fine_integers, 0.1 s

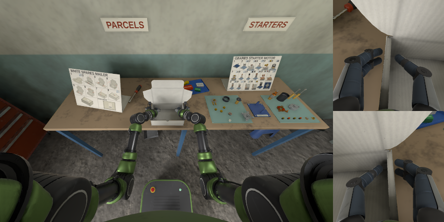R 666 -123 891, 83 0 -55, 0 -100 0, 26, tips 0 -22 146, 12 22 147, -12 21 146. L 664 108 887, 82 0 -57, 1 -100 0, 27, tips 0 23 145, 12 -21 146, -12 -22 146. Base. Head 0 53. Camera 103 -1 1590, 61 0 -79, 0 -100 0
66630,-12340,89090,-27655,-27,-14828,2598,0,-2167,14572,1152,2156,14668,-1151,2127,14626,66360,10819,88748,-27842,-96,-14505,2699,0,2256,14521,1151,-2120,14610,-1152,-2184,14609,0,0,0,2,9188

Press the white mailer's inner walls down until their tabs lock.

66186,-12409,89247,-27646,-78,-14920,2652,0,-2230,14581,1151,2143,14603,-1151,2188,14618,66179,10852,88180,-27606,-45,-14865,2703,0,2232,14488,1152,-2132,14604,-1152,-2196,14603,17,-2,-2,2,9189
